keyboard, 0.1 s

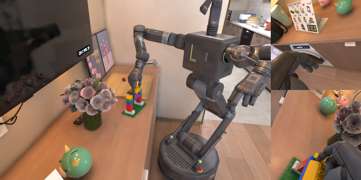R 6 527 1000, -1 100 0, -50 0 -87, 40, tips 15 10 124, 15 86 126, 7 44 69, -10 41 60, -21 40 55. L 393 365 547, -1 100 0, 84 0 54, 77, tips 15 0 124, 24 -93 126, 6 -93 125, -10 -40 66, -21 -39 60. Base. Camera 692, 0 47 88, 100 0 0

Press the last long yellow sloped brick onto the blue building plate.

R> x16 L> x1
